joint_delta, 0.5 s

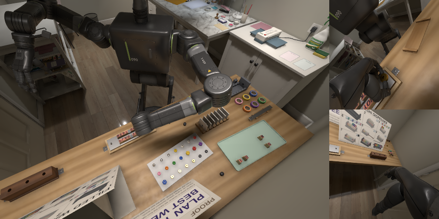R joints 57 114 -34 131 98 -64 29, 318 -400 241, 0 0 -100, 100 0 0, 96, tips 15 -12 123, 21 106 124, 4 106 125, -13 107 122, -28 104 102. L joints 94 26 -108 94 128 -79 -104, 353 72 21, 0 -1 -100, 95 32 0, 10, tips 18 -29 106, 18 -64 107, 6 -45 65, -10 -42 58, -22 -41 52. Torso joints 278. Base. Camera 721 218 694, -58 -9 -81, -15 99 0

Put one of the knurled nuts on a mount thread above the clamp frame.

R500499503500501498501500t500500500i500500500r500500500 L500445500470477410386490t500498499i501504498m500500500r500500500l500500500 B500500500
